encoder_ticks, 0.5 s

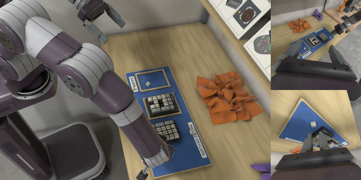R joints 58 35 61 53 -138 -44 48, 357 -476 917, 35 30 -89, -64 77 0, 24. L joints -31 10 20 132 142 43 13, 368 -110 1161, 41 -74 -53, -87 -49 1, 94. Torso joints 828. Base. Camera 126 -725 1678, 29 54 -79, 88 -47 0
2711,2446,2745,2648,474,1552,2595,24,1690,2166,2271,3555,3667,2537,2198,94,828,0,0,2048

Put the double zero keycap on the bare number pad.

2716,2474,2740,2633,478,1564,2593,24,1689,2166,2270,3553,3668,2536,2198,94,828,0,0,2048
